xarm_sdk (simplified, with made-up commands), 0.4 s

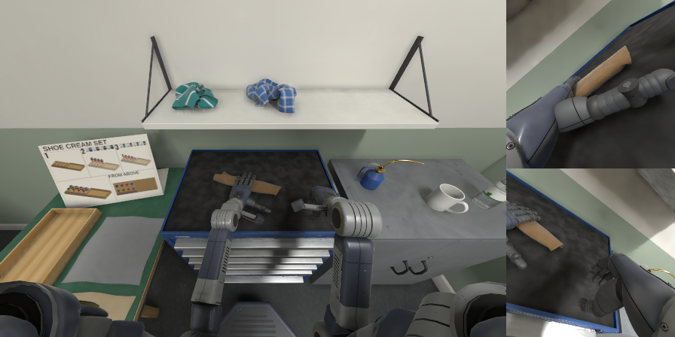R 408 -195 1052, 11 4 -99, 98 -17 10, 38, tips 15 20 125, 21 73 125, 4 74 125, -12 74 121, -28 76 109. L 539 23 921, 39 -12 -91, -89 22 -41, 96, tips 122 -1 32, 26 -144 95, 4 -154 101, -18 -145 96, -40 -126 82. Base. Head 0 46. Camera 112 -1 1549, 70 0 -72, 0 -100 0
right.set_servo_cartesian([408.1, -194.9, 1052.1, 174.1, -3.2, 80.3])
right.set_gripper_position(339)
right.move_thumb(14.8, 20.2, 124.9)
right.move_index(21.0, 73.2, 125.3)
right.move_middle(4.1, 73.8, 125.2)
right.move_ring(-12.4, 73.5, 121.5)
right.move_little(-28.0, 75.6, 109.1)
left.set_servo_cartesian([539.0, 23.5, 921.3, -156.0, -1.0, -104.3])
left.set_gripper_position(850)
left.move_thumb(121.7, -1.0, 31.8)
left.move_index(26.4, -144.5, 95.0)
left.move_middle(4.3, -153.9, 101.5)
left.move_ring(-18.0, -145.4, 96.4)
left.move_little(-39.8, -125.5, 82.0)
base.move(0.0, 0.0, 0.0)
head.move(0.1, 45.7)

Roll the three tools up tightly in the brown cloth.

right.set_servo_cartesian([408.4, -194.5, 1052.1, 174.1, -3.2, 80.3])
right.set_gripper_position(340)
right.move_thumb(15.2, 19.6, 124.8)
right.move_index(21.0, 72.9, 125.3)
right.move_middle(4.1, 73.9, 125.2)
right.move_little(-28.0, 75.8, 109.1)
left.set_servo_cartesian([548.7, 20.3, 914.8, -157.0, -1.2, -103.1])
left.move_thumb(121.5, -0.3, 31.8)
left.move_index(26.3, -143.7, 96.2)
left.move_middle(4.3, -153.2, 102.3)
left.move_ring(-17.9, -144.6, 97.3)
left.move_little(-39.6, -122.9, 84.6)
base.move(0.2, 0.0, 0.0)
